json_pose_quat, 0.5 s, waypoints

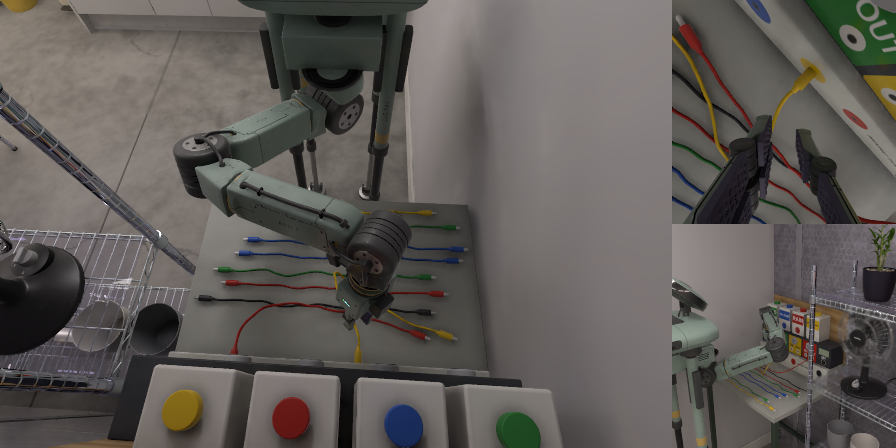R 720 70 128, 19 -9 -98, 69 -70 20, 21. Base. Camera 865 54 802, -45 -4 -89, -6 100 -2
{"arm": {"position": [0.720, 0.070, 0.128], "rotation": [0.080, 0.919, 0.380, 0.070], "gripper": 0.021}, "base": [0.000, 0.000, 0.000]}

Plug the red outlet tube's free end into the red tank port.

{"arm": {"position": [0.727, 0.215, 0.074], "rotation": [-0.016, 0.811, 0.584, 0.023]}}
